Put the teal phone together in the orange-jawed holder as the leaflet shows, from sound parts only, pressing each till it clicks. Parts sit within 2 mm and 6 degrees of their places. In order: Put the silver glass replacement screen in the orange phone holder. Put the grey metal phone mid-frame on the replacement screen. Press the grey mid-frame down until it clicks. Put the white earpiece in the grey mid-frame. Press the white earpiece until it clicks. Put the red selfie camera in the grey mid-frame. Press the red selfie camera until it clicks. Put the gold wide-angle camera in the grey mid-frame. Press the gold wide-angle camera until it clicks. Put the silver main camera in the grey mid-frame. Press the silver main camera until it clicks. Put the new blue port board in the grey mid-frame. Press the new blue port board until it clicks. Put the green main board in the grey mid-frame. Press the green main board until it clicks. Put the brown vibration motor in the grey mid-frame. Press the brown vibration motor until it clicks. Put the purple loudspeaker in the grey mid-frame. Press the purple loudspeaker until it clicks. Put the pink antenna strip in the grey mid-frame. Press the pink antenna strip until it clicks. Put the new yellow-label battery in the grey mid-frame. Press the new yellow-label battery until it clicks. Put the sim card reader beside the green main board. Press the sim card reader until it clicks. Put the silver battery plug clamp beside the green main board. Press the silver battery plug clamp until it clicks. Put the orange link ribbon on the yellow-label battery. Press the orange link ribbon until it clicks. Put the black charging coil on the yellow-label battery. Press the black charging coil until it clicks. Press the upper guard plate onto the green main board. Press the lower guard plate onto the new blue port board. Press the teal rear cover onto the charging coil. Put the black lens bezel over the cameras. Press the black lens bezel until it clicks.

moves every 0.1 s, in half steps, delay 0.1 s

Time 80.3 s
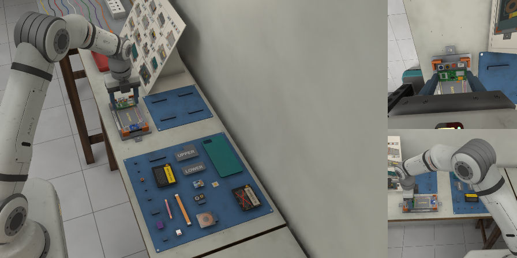C546 R445736510500600500593500537069e420623439

R500500500500500500510
R500500500500500500505
hold
hold
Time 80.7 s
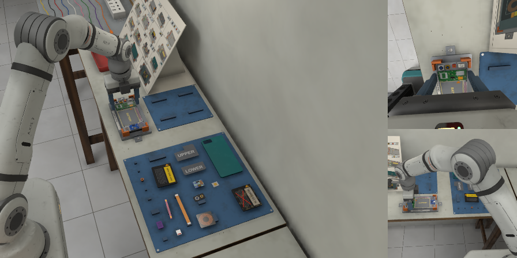C546 R445736510500600500593500537078e420623439

hold
R500492500
R500486500500500500462
R500488500
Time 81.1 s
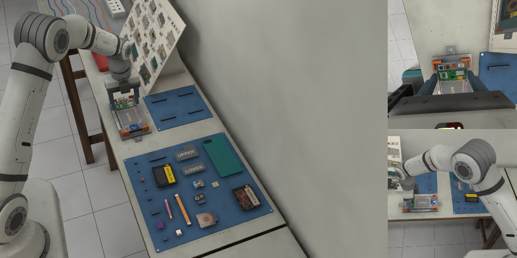C546 R445735510500600500593500537070e420623439

hold
hold
hold
hold
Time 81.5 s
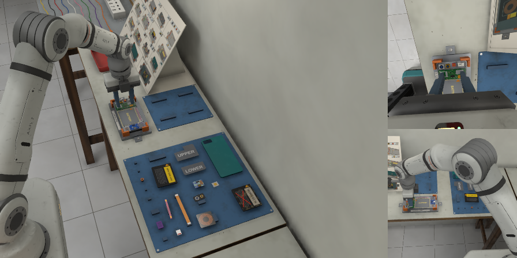C546 R445734510500600500593500537036e420622438

hold
R500508500
R500516500
R500518500
R500514500
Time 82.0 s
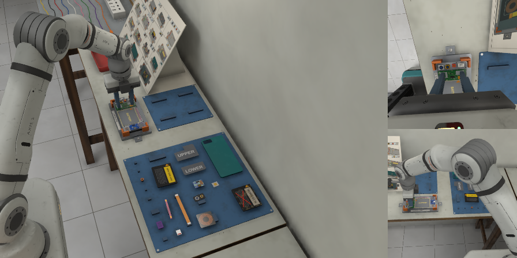C546 R445736510500600500593500537036e420623439

R500518500
R500524500
R498528499
R498532499
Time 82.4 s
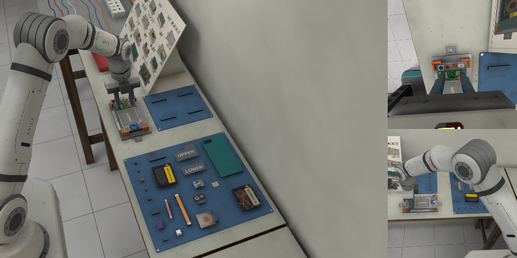C546 R445736510500600501593499537036e420623439

hold
R498530499
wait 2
R498514499
R499496497
R501480494500502500500
